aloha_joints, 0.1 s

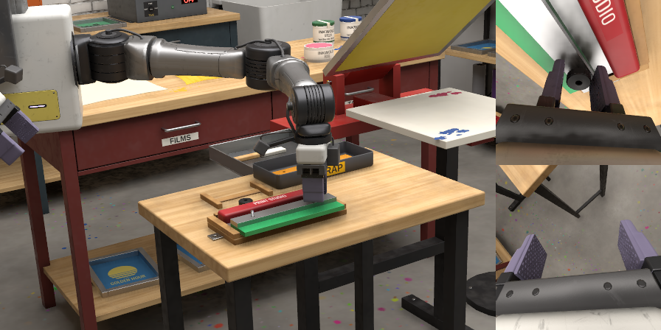R joints 78 20 -62 104 -93 76 2, 492 57 198, 6 63 -77, 98 -19 -9, 94. L joints 82 70 -83 72 -92 88 -110, 524 593 52, 0 0 -100, -93 38 0, 35. Torso joints 260. Camera 1976 240 608, -94 15 -32, 17 98 -6
[1.426, 1.215, -1.457, 1.257, -1.612, 1.535, -1.916, 0.37, 1.355, 0.351, -1.083, 1.808, -1.617, 1.328, 0.042, 1.00, 0.260]

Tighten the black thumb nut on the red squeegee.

[1.467, 1.217, -1.512, 1.261, -1.597, 1.524, -1.429, 0.37, 1.358, 0.350, -1.081, 1.807, -1.615, 1.330, 0.043, 1.00, 0.258]
